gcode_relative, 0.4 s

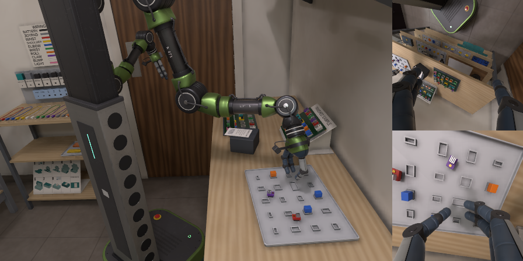R 190 -686 79, 3 4 -100, 54 84 5, 24, tips 0 -21 145, 12 20 147, -12 20 147. L 441 189 270, 0 -48 -88, 68 64 -36, 126, tips 0 75 145, 12 -74 147, -12 -74 147. Base. Camera -616 -990 679, 66 61 -44, 64 -76 -10

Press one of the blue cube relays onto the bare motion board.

T1 G91 G1 X-61.9 Y-60.2 Z-2.9 A0.4 B-0.3 C-12.1 S24.4
T2 G91 G1 X-0.1 Y-0.3 Z0.1
